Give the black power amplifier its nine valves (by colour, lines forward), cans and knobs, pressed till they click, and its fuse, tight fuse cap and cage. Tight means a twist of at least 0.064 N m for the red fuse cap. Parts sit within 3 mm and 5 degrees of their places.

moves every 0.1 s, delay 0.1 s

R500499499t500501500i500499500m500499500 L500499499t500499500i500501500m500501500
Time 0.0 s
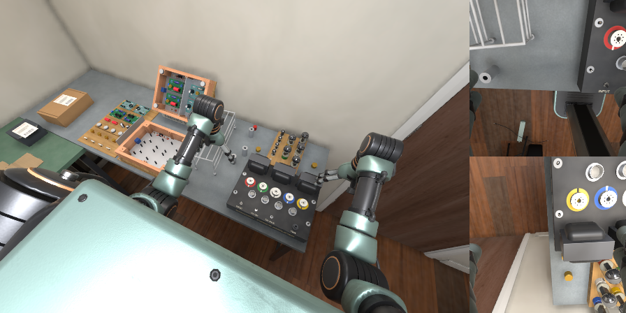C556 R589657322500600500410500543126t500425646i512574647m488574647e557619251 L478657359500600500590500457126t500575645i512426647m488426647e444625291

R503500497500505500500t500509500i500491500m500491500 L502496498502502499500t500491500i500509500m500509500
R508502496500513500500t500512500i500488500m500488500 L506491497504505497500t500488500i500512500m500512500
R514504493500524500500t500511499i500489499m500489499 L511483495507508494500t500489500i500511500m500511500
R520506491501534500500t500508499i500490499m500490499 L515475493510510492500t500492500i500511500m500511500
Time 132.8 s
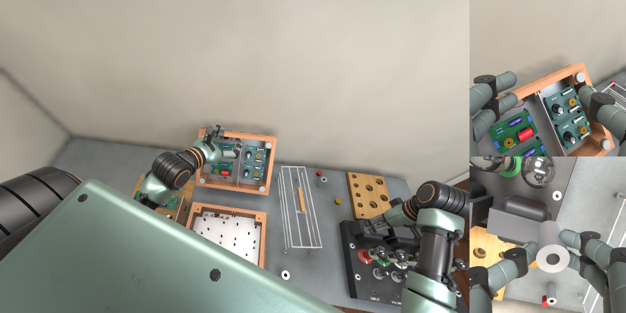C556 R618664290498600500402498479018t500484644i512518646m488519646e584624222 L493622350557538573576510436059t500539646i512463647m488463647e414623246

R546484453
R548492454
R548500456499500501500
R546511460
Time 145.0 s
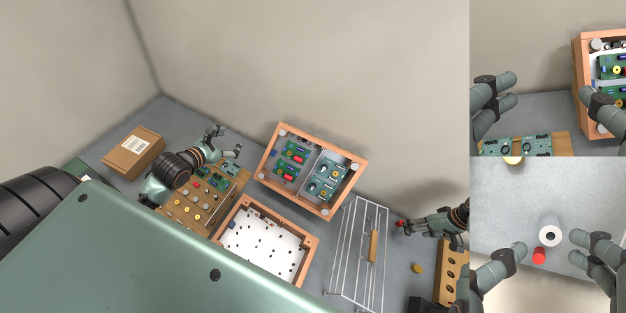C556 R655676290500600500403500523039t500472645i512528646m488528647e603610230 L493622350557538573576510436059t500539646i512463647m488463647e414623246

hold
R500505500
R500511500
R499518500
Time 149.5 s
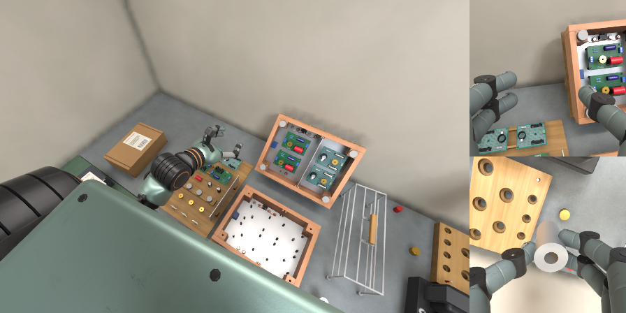C557 R673643270500600499401500517018t500483644i512518646m488517646e620596216 L493622349557538573576510436059t500539646i512463647m488463647e413622246

R498499500 B436514476
B437514476
B442513478
B450511481
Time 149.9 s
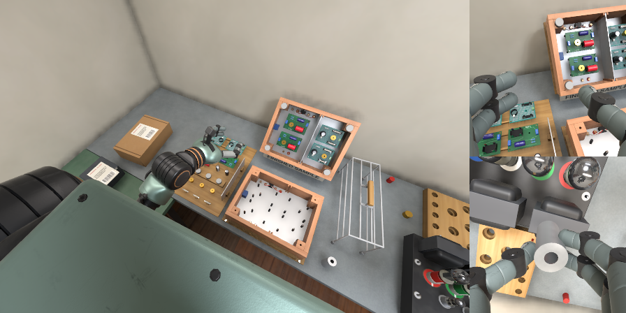C556 R674643272500600500401500517018t500483644i512518646m488517646e621596219 L493622350557537573576510436059t500539646i512463647m488463647e415623249

B461509485
B472506489
B486503495
hold
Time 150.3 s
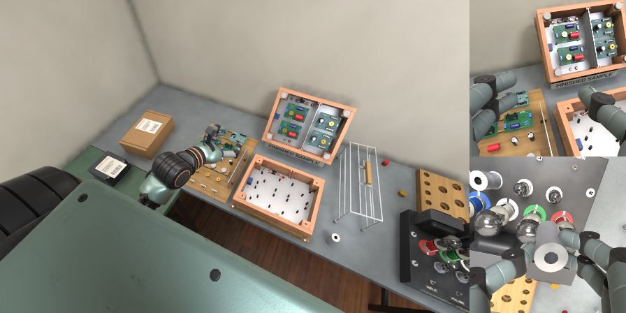C556 R675642272501600500401501517018t500483644i512518646m488517646e621596218 L494622351557537573576510436059t500539646i512463647m488463647e415623249

hold
hold
hold
hold
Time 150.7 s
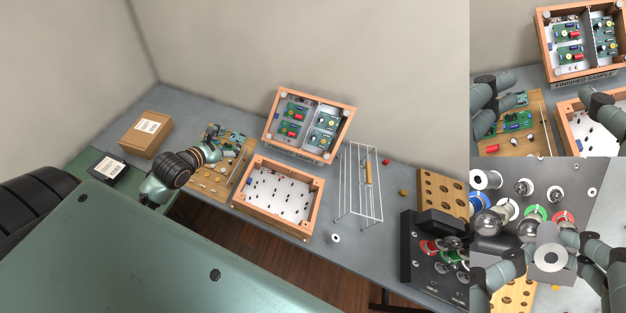C557 R674643271500600499401500517018t500483644i512518646m488517646e618596214 L493622350557538573576510436059t500539646i512463647m488463647e413623246

hold
hold
hold
hold
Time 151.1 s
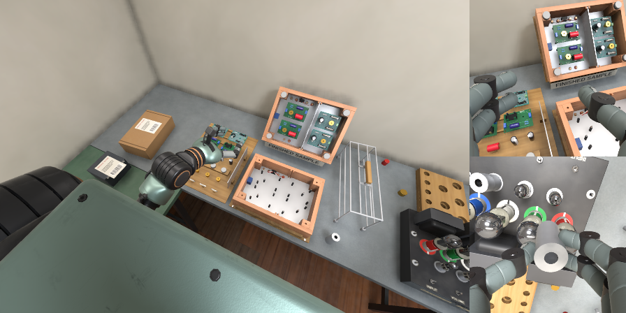C556 R674643271500600500401500517018t500483644i512518646m488517646e619596215 L493622350557537573576510436059t500539646i512463647m488463647e414623247

Rt500535479i500469484
R500498497
R502499489500499500500
R507502482500497500500
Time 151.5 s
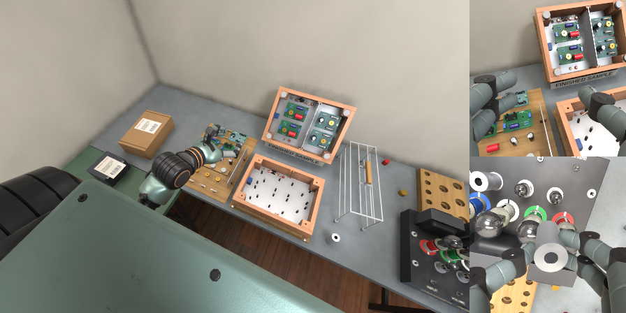C556 R674643271500600500401500517018t500483644i512518646m488517646e619596215 L493622350557538573576510436059t500539646i512463647m488463647e413623246

R513509477500496501500
R517516476500496502500
R516521478501497502500
R513522483501497502500
